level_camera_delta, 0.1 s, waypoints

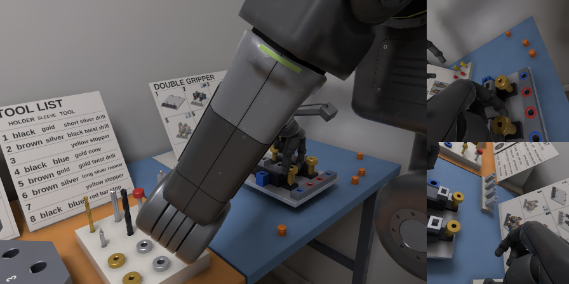R 189 273 915, 0 100 0, -97 0 -23, 21, tips 15 22 124, 15 73 125, 6 44 74, -10 40 66, -22 39 60. L 173 326 669, 0 100 2, -51 1 -86, 7, tips 5 -31 124, 26 -61 125, 7 -45 70, -10 -42 62, -21 -40 56. Base. Camera 425, -2 36 93, 100 4 0

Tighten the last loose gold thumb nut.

R500500501500499500501t500500500i499500500m500500500r500500500l501500499 L500499501499499500493t506477495i496520493m500500499l500500500 B500500500
